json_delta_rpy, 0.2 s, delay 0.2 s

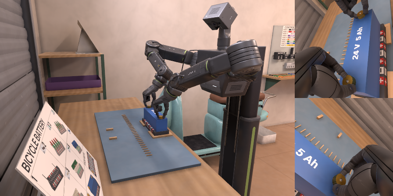R 439 -90 112, 0 0 -100, 100 0 0, 8, tips 13 25 104, 13 53 105, 6 38 53, -8 36 47, -19 35 42. L 438 92 112, 0 0 -100, -64 77 0, 6, tips 15 -27 104, 13 -53 105, 6 -38 53, -8 -36 47, -18 -35 43. Base. Camera 791 997 461, -29 -92 -26, -95 30 -1

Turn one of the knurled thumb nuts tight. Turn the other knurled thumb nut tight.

{"right": {"position": {"x": -0.2, "y": -0.4, "z": 1.5}, "grip": 0.14, "thumb": {"thumb_x": 0.0, "thumb_y": -2.0, "thumb_z": -0.1}, "index": {"index_x": 0.0, "index_y": 1.8, "index_z": -0.1}}, "left": {"position": {"x": -0.3, "y": -0.3, "z": 0.0}, "grip": 0.12, "thumb": {"thumb_x": 0.0, "thumb_y": 1.9, "thumb_z": 0.2}, "index": {"index_x": 0.0, "index_y": -2.4, "index_z": 0.0}}}
